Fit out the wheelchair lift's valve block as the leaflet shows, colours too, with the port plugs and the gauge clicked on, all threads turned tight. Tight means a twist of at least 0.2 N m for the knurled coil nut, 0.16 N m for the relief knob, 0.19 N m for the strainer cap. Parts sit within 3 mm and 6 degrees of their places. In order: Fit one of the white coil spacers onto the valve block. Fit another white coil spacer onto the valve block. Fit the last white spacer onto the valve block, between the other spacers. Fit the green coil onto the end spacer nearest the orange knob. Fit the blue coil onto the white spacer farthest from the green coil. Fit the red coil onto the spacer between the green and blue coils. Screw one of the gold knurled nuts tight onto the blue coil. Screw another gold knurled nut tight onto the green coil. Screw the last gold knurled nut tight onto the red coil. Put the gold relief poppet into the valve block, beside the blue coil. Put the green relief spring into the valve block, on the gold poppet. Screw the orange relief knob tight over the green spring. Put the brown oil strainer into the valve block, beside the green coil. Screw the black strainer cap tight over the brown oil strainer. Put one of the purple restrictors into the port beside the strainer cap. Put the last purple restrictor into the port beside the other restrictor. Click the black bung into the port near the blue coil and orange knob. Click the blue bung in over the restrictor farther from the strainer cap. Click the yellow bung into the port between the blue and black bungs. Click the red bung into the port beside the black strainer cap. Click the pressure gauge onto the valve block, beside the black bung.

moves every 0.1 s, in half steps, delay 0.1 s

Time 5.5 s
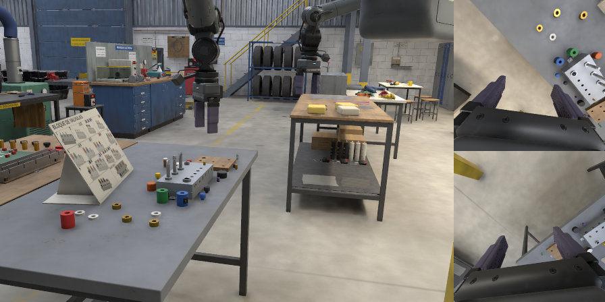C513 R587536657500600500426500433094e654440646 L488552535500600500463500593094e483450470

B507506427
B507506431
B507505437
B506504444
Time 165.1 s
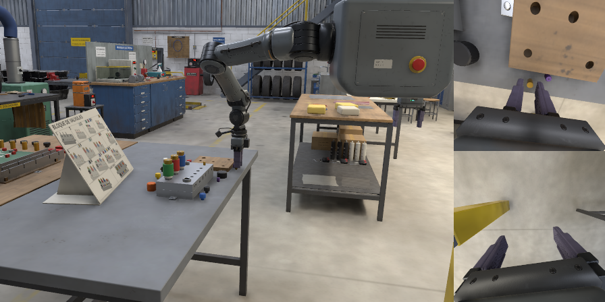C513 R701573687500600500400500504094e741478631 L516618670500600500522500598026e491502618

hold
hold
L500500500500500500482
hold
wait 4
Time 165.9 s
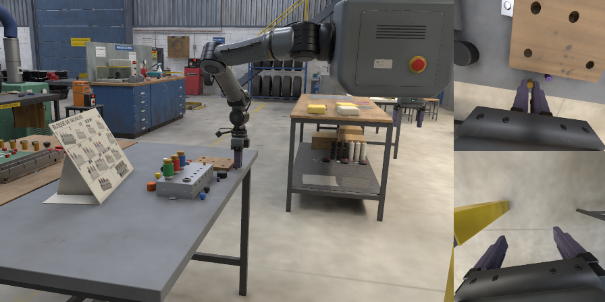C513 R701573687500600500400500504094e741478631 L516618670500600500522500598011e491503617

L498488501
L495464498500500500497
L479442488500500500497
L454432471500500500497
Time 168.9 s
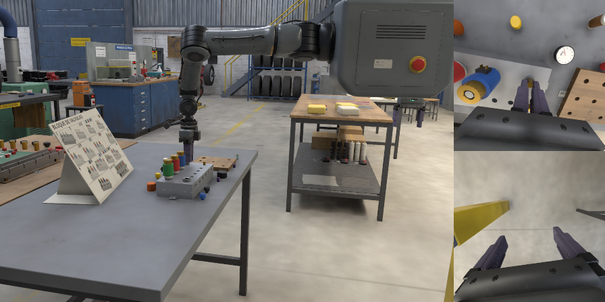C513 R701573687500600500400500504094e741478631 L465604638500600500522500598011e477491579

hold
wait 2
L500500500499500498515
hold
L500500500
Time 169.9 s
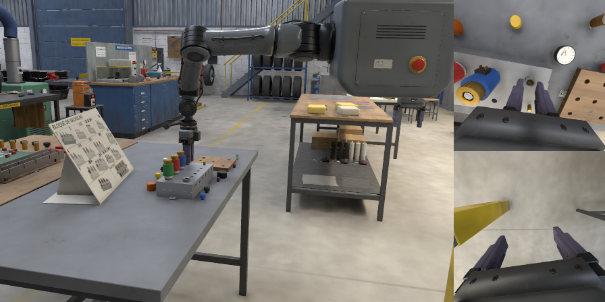C513 R701573687500600500400500504094e741478631 L465604638500600500522500598026e477492580

L508476514
L524470538501504502500
L546478571502508504500
L565490598501510506500
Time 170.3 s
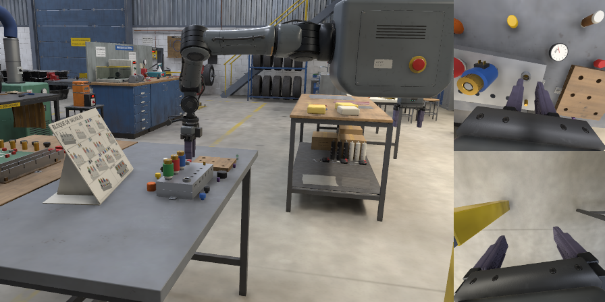C513 R701573687500600500400500504094e741478631 L467600642499600500523500597026e477491580

L571500608501510506500e515508596
L570502611502510505500
L569500612502510505500
L571506608501510506500
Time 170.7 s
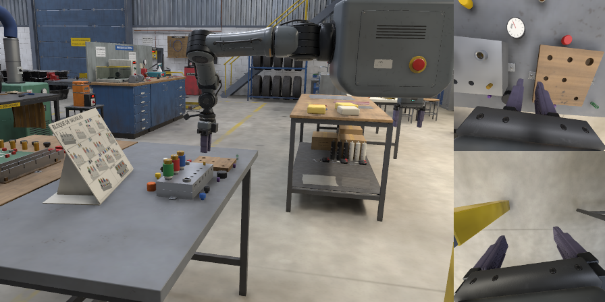C513 R701573687500600500400500505094e741478631 L482599665495600502531499595026e481493600

L573506612502510505500
L572506610502510505500
L570506609503510507500
L570510609503510507500
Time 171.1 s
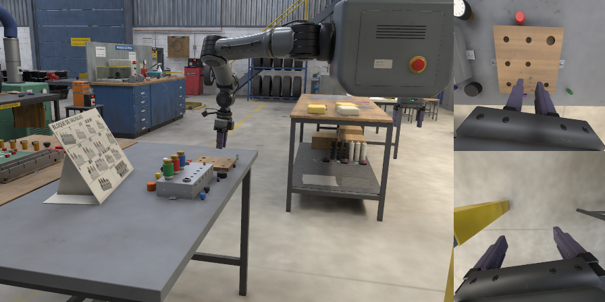C513 R701573687500600500400500504094e741478632 L498601689491600504538500593026e493497622

L569516607502510505500e598514594
L559524590502510505500e594520576
L538532560
L519538527501504502500
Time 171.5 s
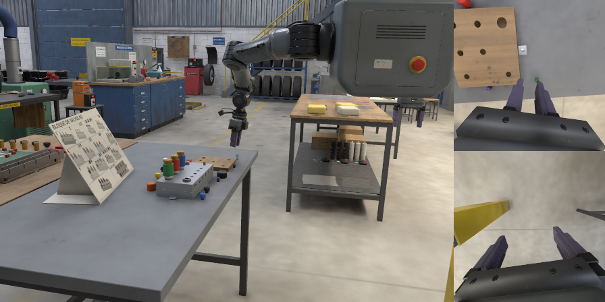C513 R701573687500600500400500505094e741478631 L513604711487599506545500589026e514501642

L504534509
L498524501
L497512499
L500504500
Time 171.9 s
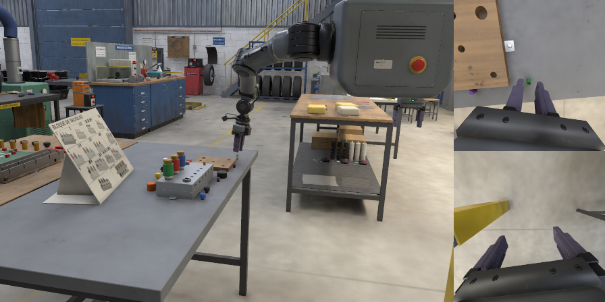C513 R701573687500600500400500504094e741478631 L516611715486599507546500589026e521506646

hold
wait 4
L499500498
hold
hold
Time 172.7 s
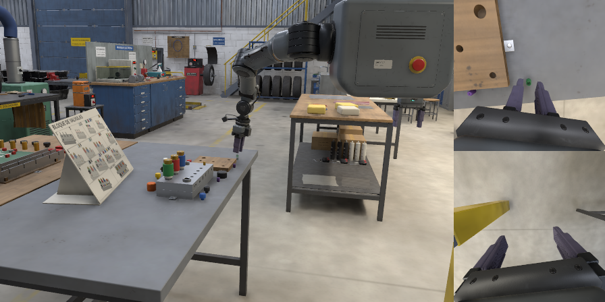C513 R701573687500600500400500504094e741478631 L516612715486599507546500589026e521507646

hold
L499516498
L498530496
L500528496
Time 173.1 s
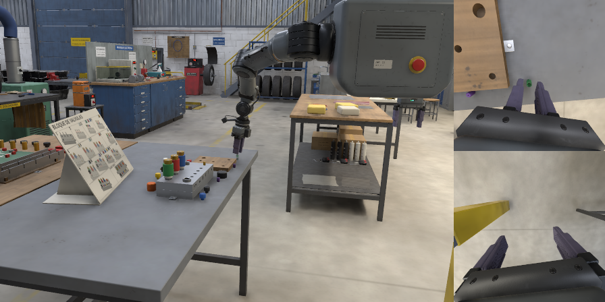C513 R701573687500600500400500504094e741478631 L515614714486599507546500589026e521507646

L500516500
hold
L500502500
hold
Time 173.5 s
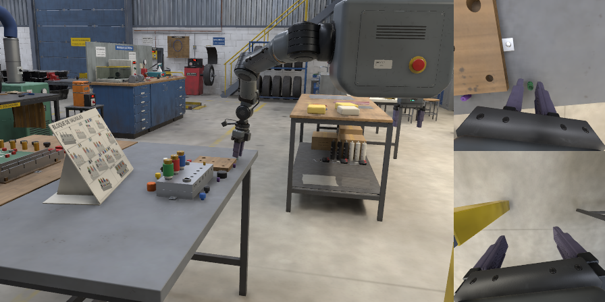C513 R701573687500600500400500504094e741478631 L515617714486599507546500589026e523510646

hold
hold
L500500500500500500482
hold
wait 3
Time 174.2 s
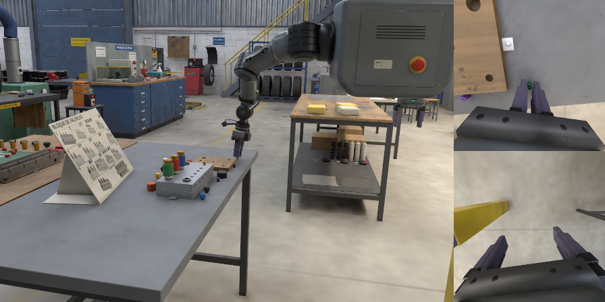C513 R701573687500600500400500504094e741478631 L515617714486599507546500589011e523510646

hold
L500498500500500500497
L496478495500500500497
L489456485500500500497
L468446460501500502497
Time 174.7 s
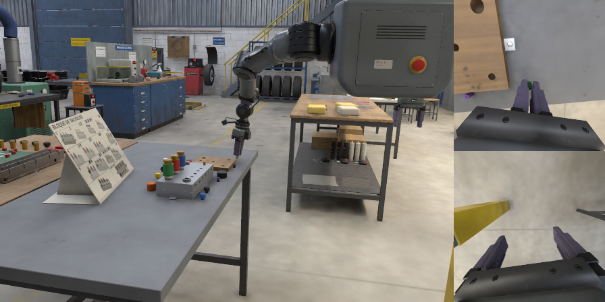C513 R701573687500600500400500505094e741478631 L515614713486599507546500589011e521509645

L452448429500500500497
L440458411500500500497
L436468404500500500497
L435474402499500498497e423468408
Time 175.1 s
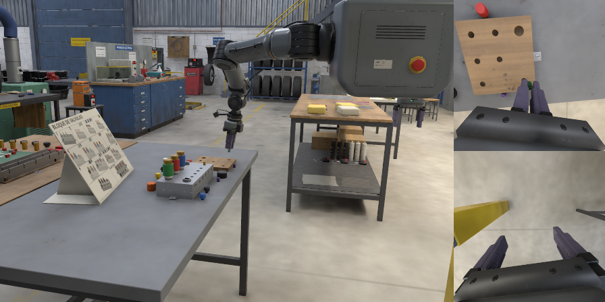C513 R701573687500600500400500504094e741478631 L504603698485599508546500589011e502500632

L434476403499500498497
L434476403499500498497
L435476400500500500497
L435478400498500501497
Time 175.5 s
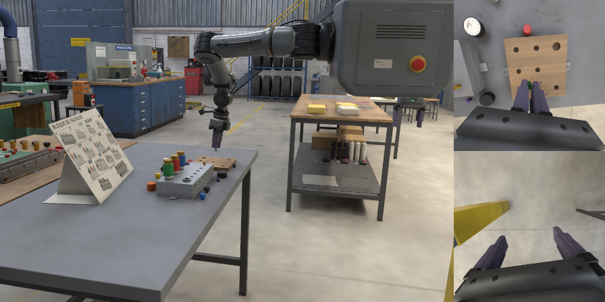C513 R701573687500600500400500504094e741478631 L489598676486599508546499589011e486494611

L434478403498500501497
L434478403500500500497
L435482402499500498497
L437490406499498498497
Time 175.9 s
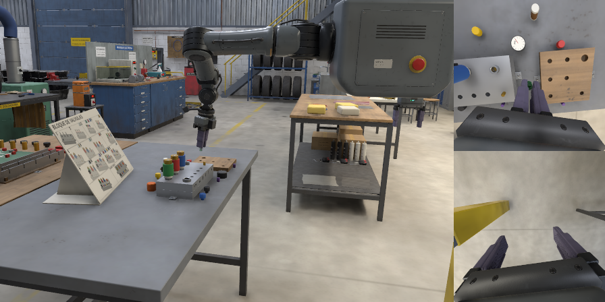C513 R701573687500600500400500504094e741478631 L474593654486599508547500589011e478492587

L442498417500498500497e500498414
L460512441500500500497e502504446
L480524470500500500497
L493530490500500500497
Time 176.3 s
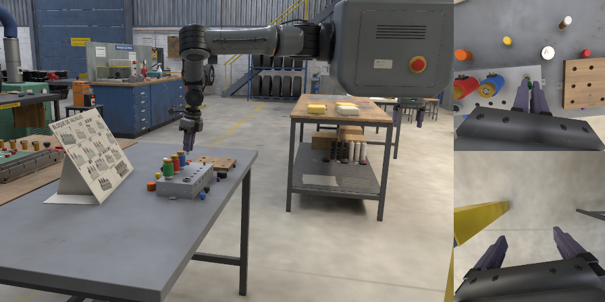C513 R701573687500600500400500504094e741478631 L463594639486599508546499589011e477491569

L499528498
L500516500
L500506500
hold
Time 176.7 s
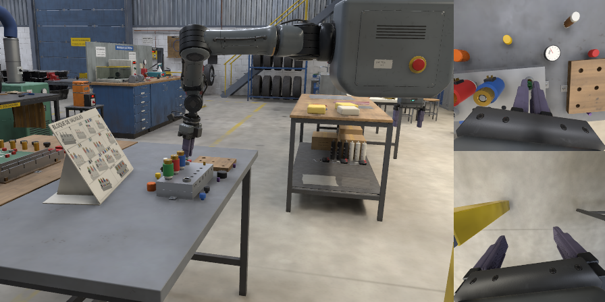C513 R701573687500600500400500504094e741478631 L463599638486599507546500589011e477491570

hold
L500500500
hold
L500500500500500500497
L500500500500500500497
L500500500500500500497
L500500500500500500497
L498500501500500500497
L498500501500500500497
L500500500500500500497
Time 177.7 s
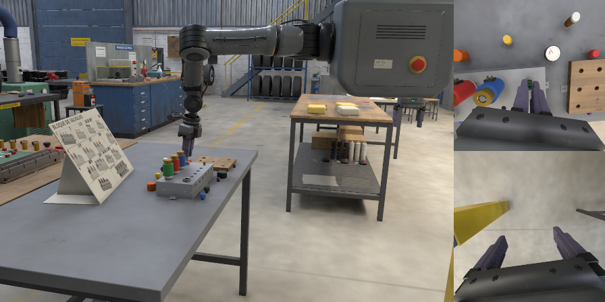C513 R701573687500600500400500504094e741478631 L463599638486599507546500589011e477491570

L502500499500500500497
L500500500500500500497
L500500500500500500497
L501504502500500500497
L501508502500500500497
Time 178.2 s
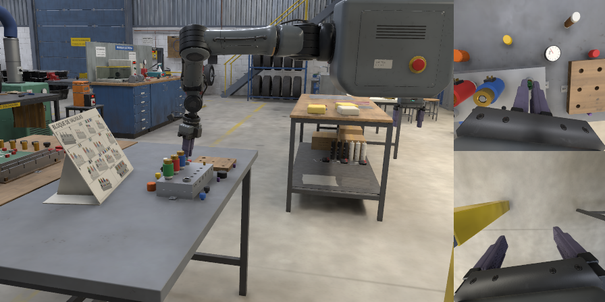C513 R701573687500600500400500504094e741478631 L463599638486599507546500589011e477491570

L500512500500500500497
L499514498500500500497
L499518498500500500497
L499522498
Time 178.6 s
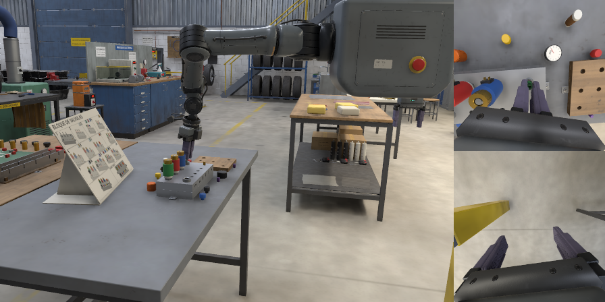C513 R701573687500600500400500504094e741478631 L463601638486599507546500589011e477491572

L500514500
L500504500
hold
hold
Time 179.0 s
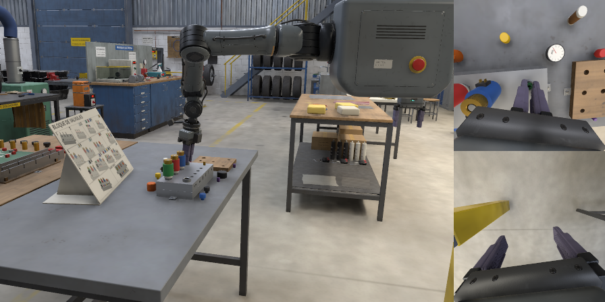C513 R701573687500600500400500504094e741478631 L463604638486599507546500589011e477492573

L500500500500500500536
hold
hold
hold
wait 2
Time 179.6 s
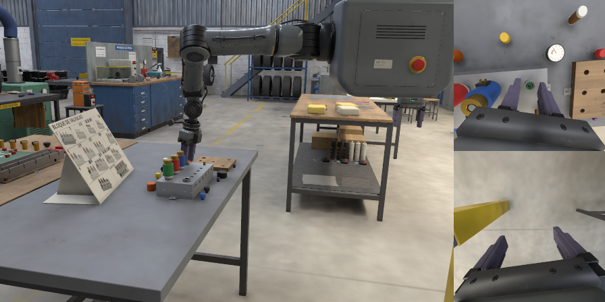C513 R701573687500600500400500504094e741478631 L463604638486599507546500589043e477492573

hold
hold
L502486499
L500460500
L498434501
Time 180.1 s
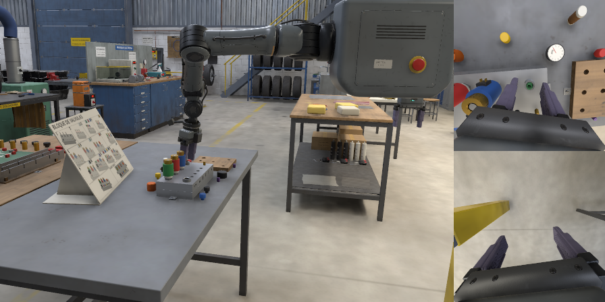C513 R701573687500600500400500504094e741478631 L463604638486599507546500589047e477491573

L500416500
L493424490e504500465
L482452475497496499500e504504470
L465482452496490495500e505502467
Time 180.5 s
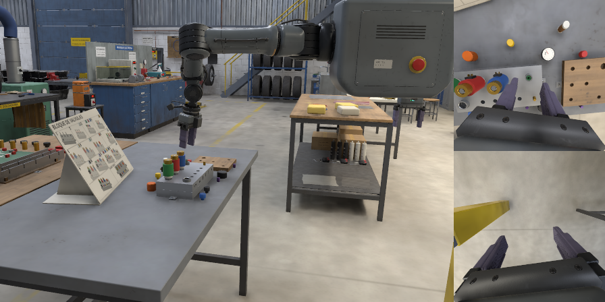C513 R701573687500600500400500504094e741478631 L463587638486599508546499589047e478490565

L446504426497488493500e508502455
L434518409496486491500
L432526404496484491500
L433532405496482491500
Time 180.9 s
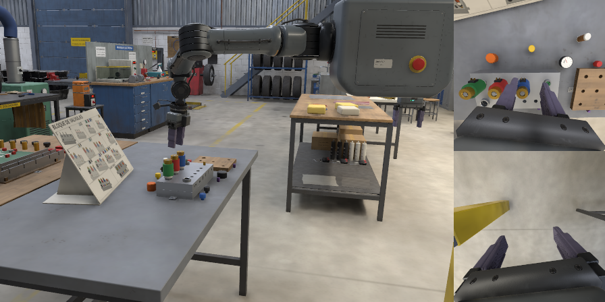C513 R701573687500600500400500504094e741478632 L452586623491599504538500592047e479491556

L433540407498484490500e506502484
L441548419498484492500e501510497
L454558438499486494500e494510516
L471562461498490496500e493512527
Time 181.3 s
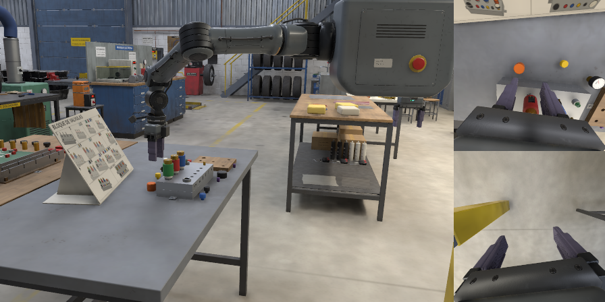C513 R701573687500600500400500504094e741478632 L437595603498600501526500597047e480491552

L488560483e494514529
L499550498e494514525
L500536500500500500500
L499522498
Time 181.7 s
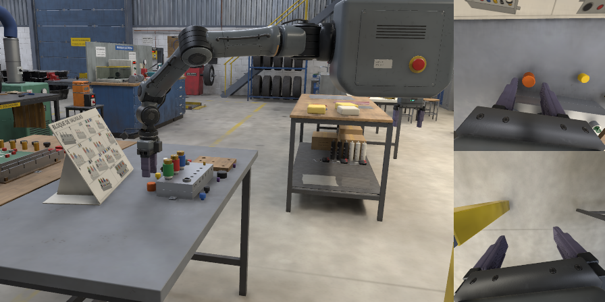C513 R701573687500600500400500504094e741478631 L433608598500600500522500598047e479494559

L501510502
hold
hold
hold
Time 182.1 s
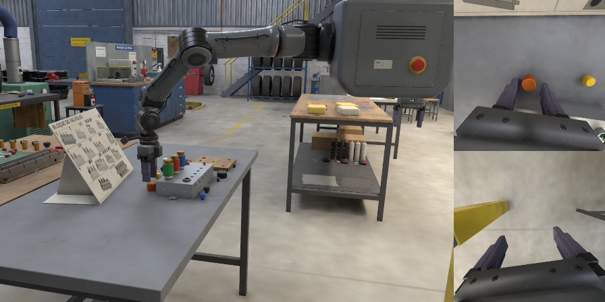C513 R701573687500600500400500504094e741478631 L433611598500600500522500598047e478494561

hold
L500520500
L500538500e496500535
L498536501e494498540
L500526500e498496529
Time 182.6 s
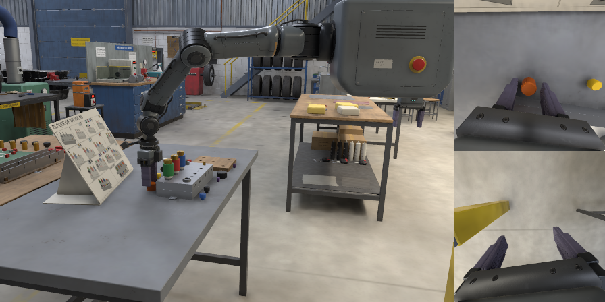C513 R701573687500600500400500504094e741478631 L433616598500600500522500598047e478495564

L499514498
hold
hold
L500500500
Le499492507
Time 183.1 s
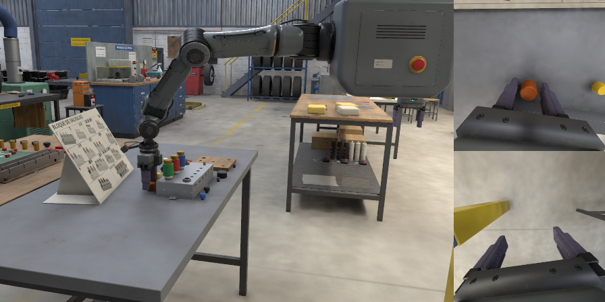C513 R701573687500600500400500504094e741478631 L433619598500600500522500598047e478494569

hold
hold
hold
L500500500500500500474
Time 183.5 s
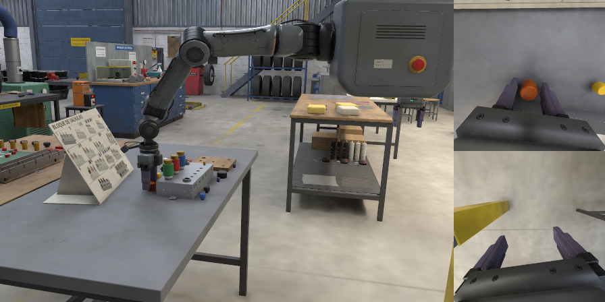C513 R701573687500600500400500504094e741478631 L433619598500600500522500598047e477493570

hold
hold
hold
hold
hold
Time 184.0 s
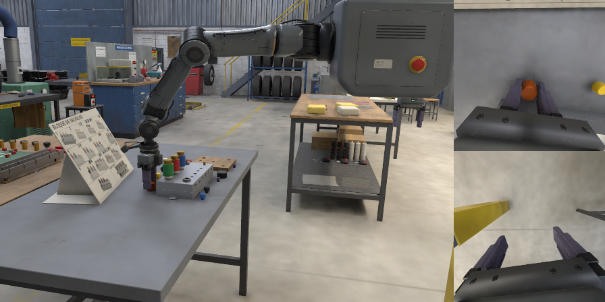C513 R701573687500600500400500504094e741478631 L433619598500600500522500598031e477493570

L500498500500498500500
L500480500500488500500
L501458502500472500500
L503438503500446500500
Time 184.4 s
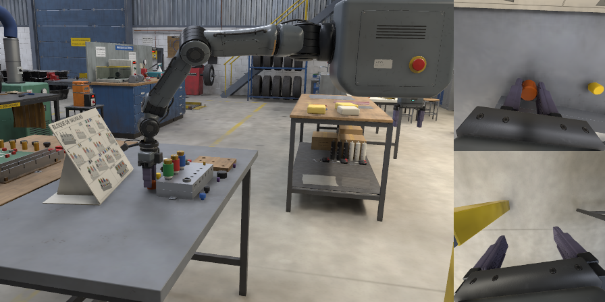C513 R701573687500600500400500504094e741478631 L433616598500600500515500599031e478493568

L505426506500426500500
L510422513499416498500
L516424521499412498500
L522430529499412498500
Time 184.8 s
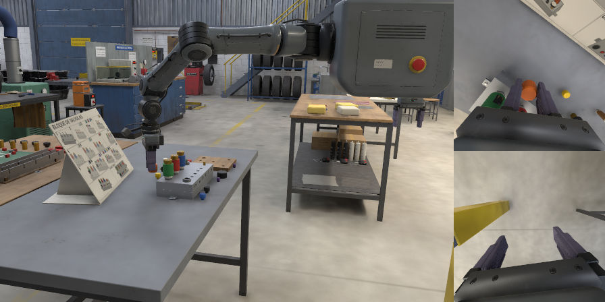C513 R701573687500600500400500504094e741478631 L435600600500600500460500591031e479490556

L530438537499414498500
L537446547500412500500
Re500502500 L540456554500412500500e497482512
L544472559499414498500e494472529
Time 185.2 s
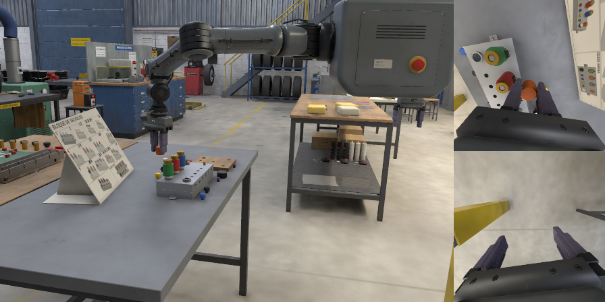C513 R701573687500600500400500504094e741478631 L442586609499600501411499547031e480490552

L549484563499414498500e492482535
L551492564500412500500e493498534
L551498563500412500500e492506535
L549506563502412499500
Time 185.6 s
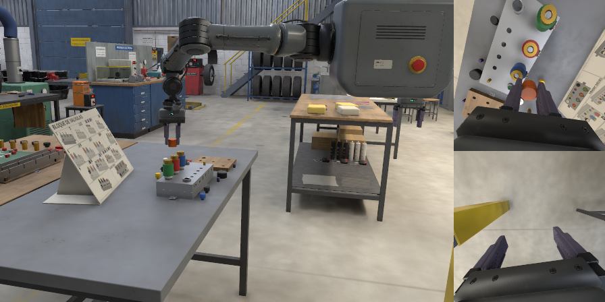C513 R701573687500600500400500504094e741479631 L453583622499600500402499483031e479487559

L547514564502412499500
L542532553499414498500
L533544544500418500500
L521546526500438500500
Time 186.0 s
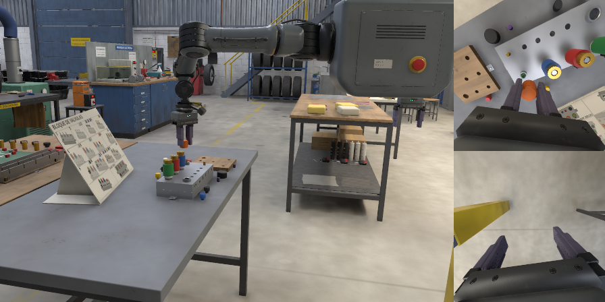C513 R701573687500600500400500504094e741478631 L463588635500600499433500426031e477489569

L509542511502462499500
L501536502502482499500
L500528500
L500516500
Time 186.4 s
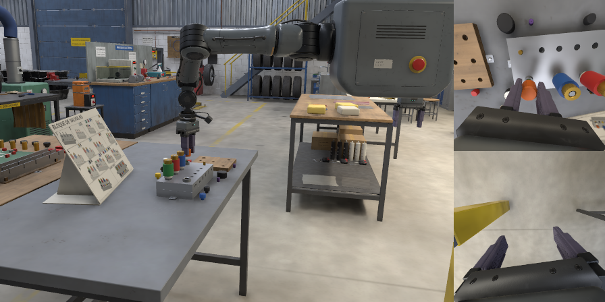C513 R701573687500600500400500504094e741478631 L465597638500600500454500411031e477490575

L500506500
hold
L500500500
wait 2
L500510500
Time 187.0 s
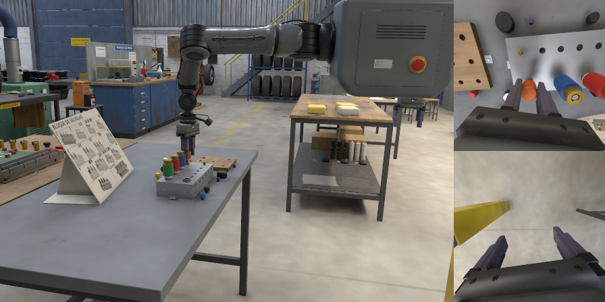C513 R701573687500600500400500504094e741478631 L465598638500600500453500412031e477490576

L498522501
L500522500
L499516498
L499512498
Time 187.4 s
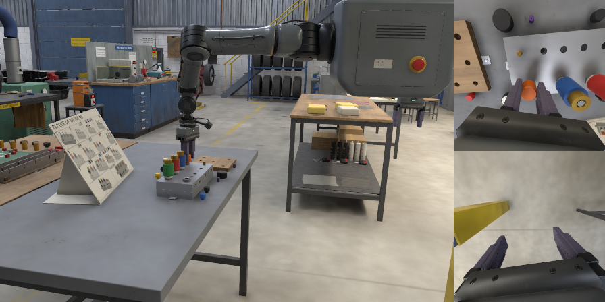C513 R701573687500600500400500504094e741478631 L465602638501600500453500412031e477491578

L500512500
L500508500499498503500
hold
L499502498500500500500
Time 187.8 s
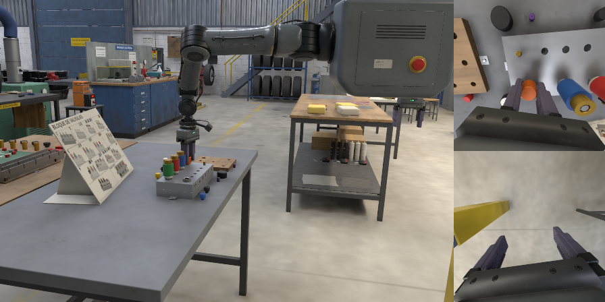C513 R701573687500600500400500504094e741478631 L465604638500600500454500411031e477491579

hold
hold
L499502498500522500500
L498502496500548500500
L496502495500578500500
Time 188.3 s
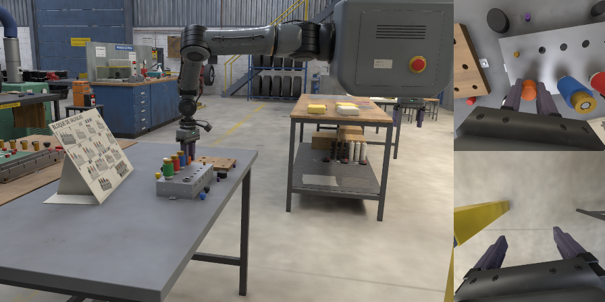C513 R701573687500600500400500504094e741478631 L465604638500600500444500417031e477491578

L496502495498602501500
L494502496498612501500
L492502497500616500500
L493502499500616500500
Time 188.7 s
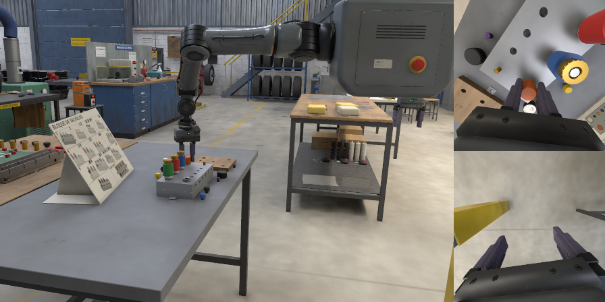C513 R701573687500600500400500504094e741478631 L464604637500600500402500478031e477491578

L493502499500614500500
L492502502500614500500
L493502503500614500500
L494502505500614500500
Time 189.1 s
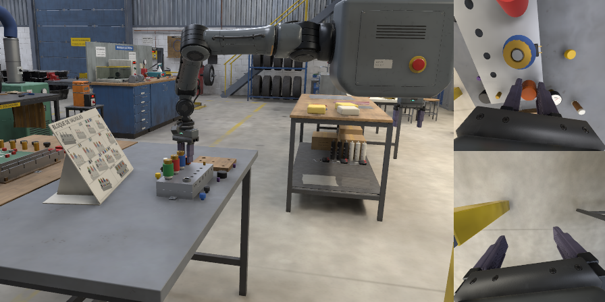C513 R701573687500600500400500504094e741478631 L462604637500600500420500561031e477491579

L495502504501614502500
L496502506501616502500
L498502505500616500500
L499502507500614500500
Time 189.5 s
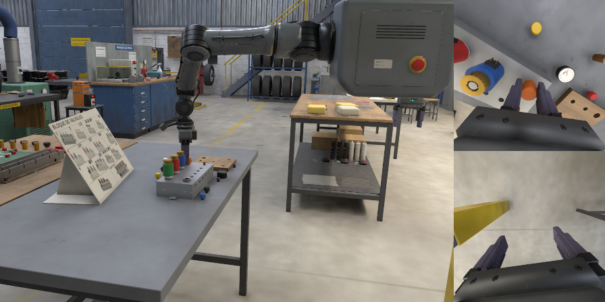C513 R701573687500600500400500504094e741478631 L462604638500600500495500600031e477491580

L501502506500614500500
L502502505500614500500
L502502505500614500500
L504502505500614500500
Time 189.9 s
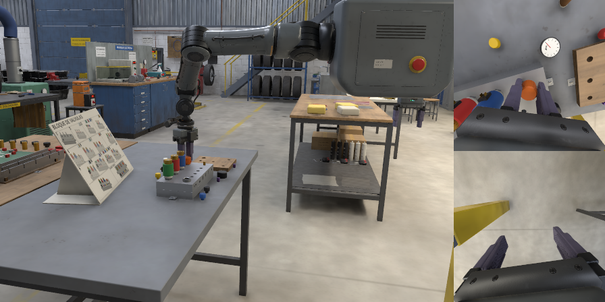C513 R701573687500600500400500504094e741478631 L462604640500600500572500569031e478492582

L505502502500616500500
L505502502502614499500
L506502499502614499500
L505502498500614500500
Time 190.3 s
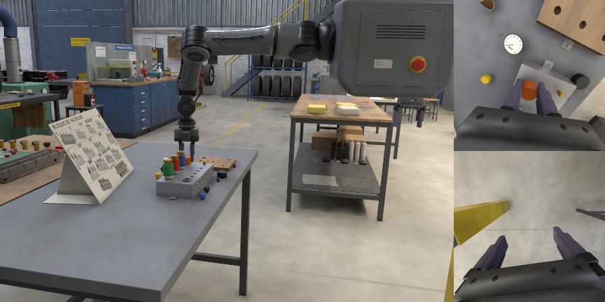C513 R701573687500600500400500504094e741478631 L463604640500600500599500489031e478491582

L505502498500614500500
L505502496500614500500
L505502496500606500500
L501502497500568500500e498502496
